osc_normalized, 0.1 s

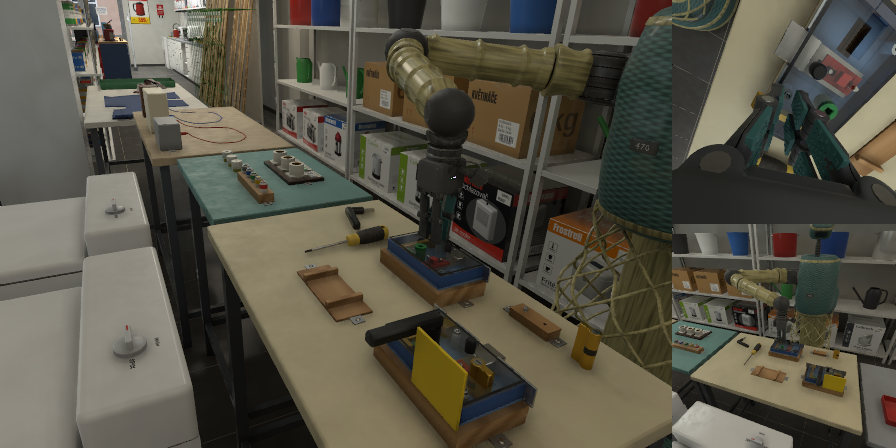R 692 -54 81, 0 -2 -100, 96 28 -1, 13. Camera 1216 625 452, -38 -83 -40, -91 41 2

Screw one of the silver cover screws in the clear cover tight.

[0.017, 0.011, 0.000, 0.002, 0.003, 0.295, 0.78]
